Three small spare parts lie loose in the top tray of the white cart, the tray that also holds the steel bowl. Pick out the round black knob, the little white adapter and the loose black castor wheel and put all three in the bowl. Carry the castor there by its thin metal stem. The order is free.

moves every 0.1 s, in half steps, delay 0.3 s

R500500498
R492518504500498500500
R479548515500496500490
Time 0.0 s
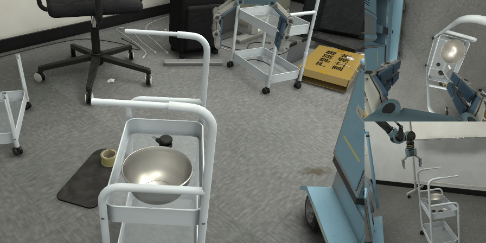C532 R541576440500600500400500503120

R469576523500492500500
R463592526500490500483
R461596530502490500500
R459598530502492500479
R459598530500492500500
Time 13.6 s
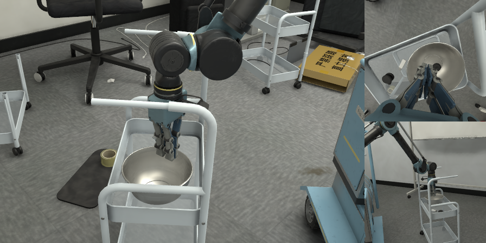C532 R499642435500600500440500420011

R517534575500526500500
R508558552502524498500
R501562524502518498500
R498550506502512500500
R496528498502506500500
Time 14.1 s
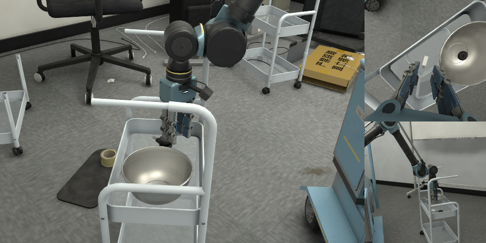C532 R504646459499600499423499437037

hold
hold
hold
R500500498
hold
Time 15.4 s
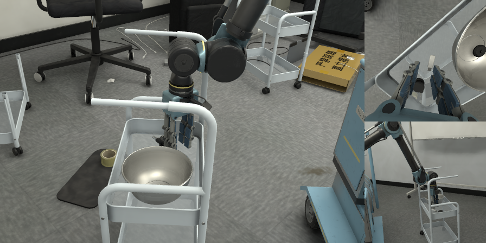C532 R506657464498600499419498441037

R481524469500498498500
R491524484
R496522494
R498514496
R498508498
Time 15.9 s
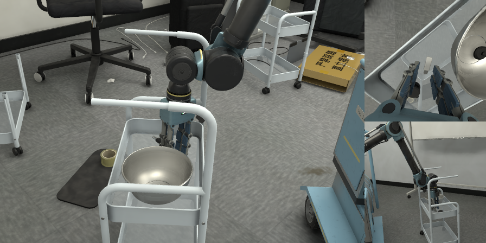C532 R503662461497600498420496440037

hold
hold
R500498498500500500463
hold
hold
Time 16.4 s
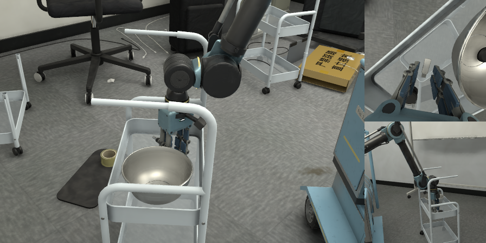C532 R503666460497600498420496440037

hold
hold
hold
R500482500
R500462502500498500500
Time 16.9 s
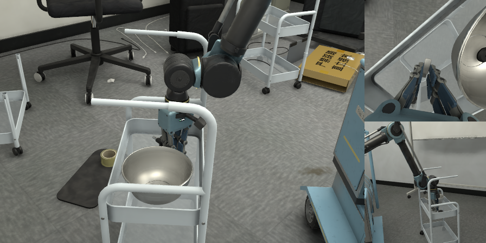C532 R503666460497600498420496440016

R502436504500492502500
R500418502500484504500
R495410486500476506500
R490416463502470506500
R483440433504468506500
R478468413504470506500
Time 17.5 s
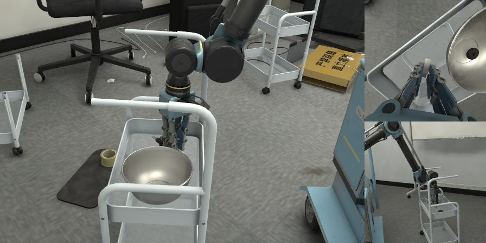C532 R503653460496600497424495435016

R480492409506468504500
R484506419506466504500
R487510431504470504500
R489508443504478502500
R494504466502488500500
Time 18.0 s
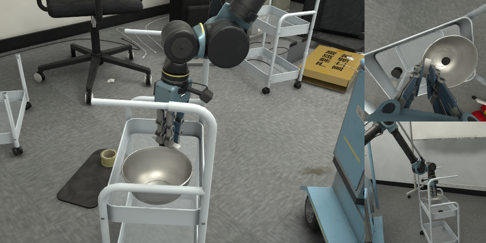C532 R498640443492600499446495416016

hold
hold
hold
hold
R500522498
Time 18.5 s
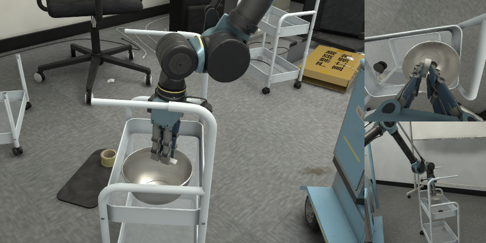C532 R496642431491600500461497408016

R500548498
R500562498
R500562500
R500552500
R500538500
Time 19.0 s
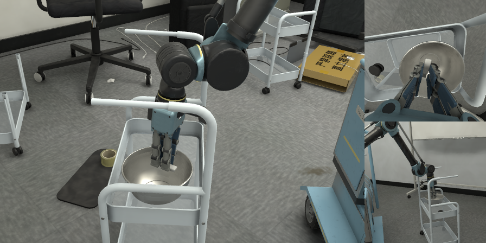C532 R496649431491600500461496408016

R500524498
R500516498500500500510
R500508498
hold
hold
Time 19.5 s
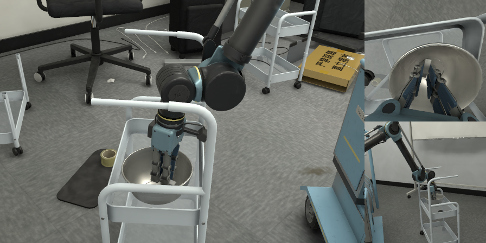C532 R496660431491600500461496408016

hold
hold
R500478500
R500456504502502500500
R499432516506506502500
R498418534512512507500
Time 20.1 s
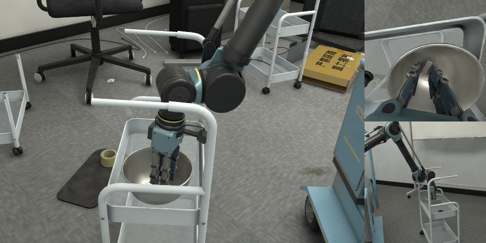C532 R496660431491600500461496408026

R497424558516518509500
R496442580518522509500
R494470596518524509500
R493496604518522511500
R493520604518520511500
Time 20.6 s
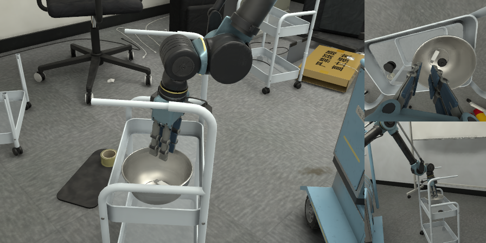C532 R496642441487599510452502413026

R493534600518520511495
R494544592518520511500
R496546586516518509500
R497540568512514507500
R498530550510510506500
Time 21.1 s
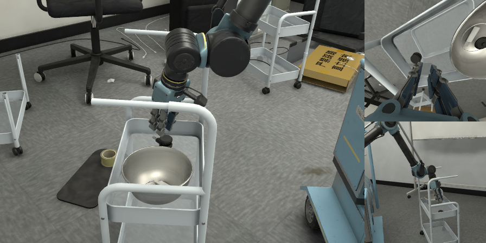C532 R494645468481594527435509425021

R499516526
hold
hold
hold
hold
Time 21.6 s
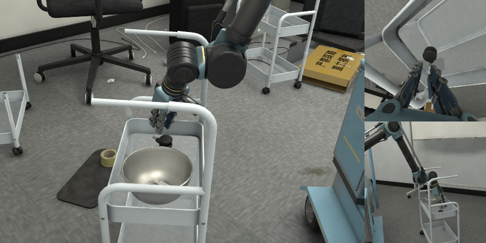C532 R493653481479591536428510431021

R484512507
R469524517
R467532519
R473534511
R484532505
R494526502
R500520500
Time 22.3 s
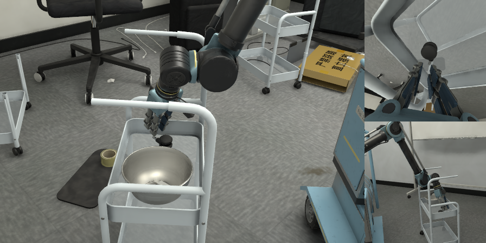C532 R488657484479591536428511432021

R500514500
R500506500
hold
R500500498500500500479
hold
